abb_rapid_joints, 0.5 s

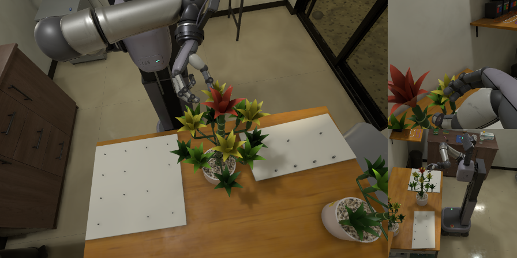R joints 124 1 96 102 68 110 -5, 439 150 463, 70 44 -56, 47 -88 -9, 28, tips 13 19 104, 20 60 105, 5 60 105, -9 34 55. Torso joints 837. Base. Camera 712 122 807, -48 -1 -88, 14 99 -9
MoveAbsJ [124.1,1.2,96.0,101.5,67.6,109.8,-4.6], vmax, fine, tool0;
g_MoveTo 28.4;
Set_thumb [12.9,18.7,104.3];
Set_index [20.2,59.6,105.2];
Set_middle [5.0,59.8,105.2];
Set_ring [-8.5,33.7,54.8];
Set_torso [837.5];
Set_base [0.0,0.0,0.0];

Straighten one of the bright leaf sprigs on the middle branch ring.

MoveAbsJ [128.4,23.4,95.5,122.9,70.6,93.7,-14.8], vmax, fine, tool0;
g_MoveTo 28.3;
Set_thumb [12.8,18.9,104.3];
Set_index [20.2,59.7,105.2];
Set_middle [5.0,59.6,104.8];
Set_ring [-8.5,33.6,55.6];
